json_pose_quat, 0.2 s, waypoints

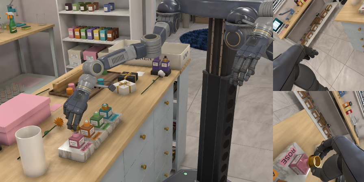R 766 -60 133, 18 -23 -96, 83 56 2, 23, tips 15 27 124, 24 66 125, 6 64 125, -10 43 55, -22 42 51. L 356 401 349, 0 0 -100, -100 0 0, 96, tips 15 12 123, 21 -106 124, 4 -106 125, -13 -107 122, -28 -104 102. Base. Camera 1259 902 737, -59 -70 -40, -75 66 -3
{"right": {"position": [0.766, -0.060, 0.133], "rotation": [0.136, 0.464, 0.873, -0.058], "gripper": 0.023, "thumb": [0.015, 0.027, 0.124], "index": [0.024, 0.066, 0.125], "middle": [0.006, 0.064, 0.125], "ring": [-0.010, 0.043, 0.055], "little": [-0.022, 0.042, 0.051]}, "left": {"position": [0.356, 0.401, 0.349], "rotation": [0.002, 0.707, -0.707, 0.000], "gripper": 0.096, "thumb": [0.015, 0.012, 0.123], "index": [0.021, -0.106, 0.124], "middle": [0.004, -0.106, 0.125], "ring": [-0.013, -0.107, 0.122], "little": [-0.028, -0.104, 0.102]}, "base": [0.000, 0.000, 0.000]}

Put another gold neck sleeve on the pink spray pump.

{"right": {"position": [0.766, -0.062, 0.133], "rotation": [0.136, 0.465, 0.873, -0.058], "gripper": 0.008, "thumb": [0.015, 0.040, 0.121], "index": [0.023, 0.061, 0.124], "middle": [0.006, 0.057, 0.122], "ring": [-0.010, 0.043, 0.056]}}
